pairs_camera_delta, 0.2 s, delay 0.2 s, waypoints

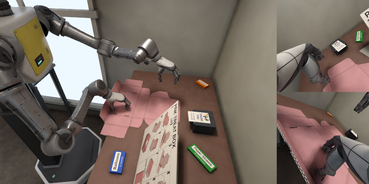R -120 101 1043, 2 76 65, 97 -17 16, 68, tips 12 8 134, 24 93 135, 6 93 135, -11 94 131. L 173 -66 929, 11 77 62, -97 -5 24, 69, tips 12 -8 134, 25 -94 136, 6 -94 135, -11 -95 131. Base. Camera 1551, -1 -76 -65

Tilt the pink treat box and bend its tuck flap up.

R: position x=-1 y=+7 z=+5 rotation rx=-0.1 ry=-0.2 rz=+0.4 grip=+1 thumb thumb_x=+0 thumb_y=+0 thumb_z=+0 index index_x=+0 index_y=+0 index_z=+0 middle middle_x=+0 middle_y=+1 middle_z=+0 ring ring_x=+0 ring_y=+1 ring_z=+0 | L: position x=+5 y=+0 z=-3 rotation rx=+0.0 ry=+0.2 rz=-0.3 thumb thumb_x=-1 thumb_y=+0 thumb_z=+0 index index_x=+0 index_y=+0 index_z=+0 ring ring_x=+0 ring_y=+0 ring_z=+0 | base forward=+0 left=+0 turn_left=+0.0
